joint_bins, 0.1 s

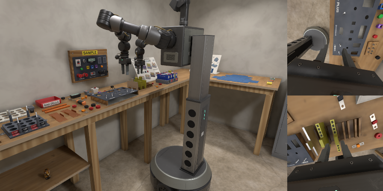R joints 100 5 -114 87 -67 11 -5, 539 -65 1013, 0 0 -100, -5 -100 0, 35. L joints 117 41 -123 134 -66 5 77, 401 281 1072, 0 0 -100, 98 -18 0, 46. Torso joints 843. Base. Camera -596 1266 1321, 60 -74 -30, -78 -63 0

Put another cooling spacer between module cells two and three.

126 129 127 128 129 126 128 81 128 128 128 128 128 128 128 106 128 128 128 128
